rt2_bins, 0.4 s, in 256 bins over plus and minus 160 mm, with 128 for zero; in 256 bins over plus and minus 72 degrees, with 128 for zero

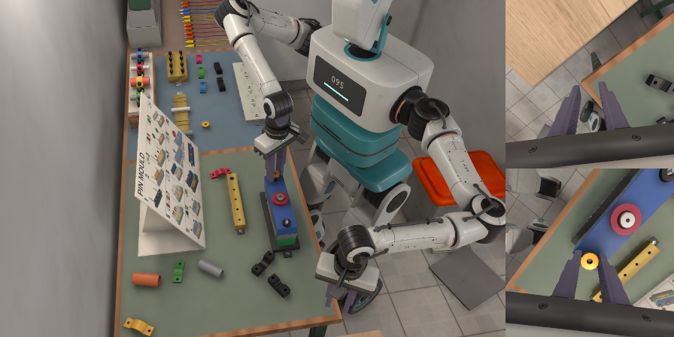R 361 8 123, 0 0 -100, 99 13 0, 28. L 471 414 89, 0 0 -100, 57 -82 0, 31. Base. Camera 933 717 1110, -39 -56 -73, -82 57 0

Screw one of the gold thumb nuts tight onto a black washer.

0 128 128 128 128 128 128 178 128 128 128 128 128 128 192 128 128 128
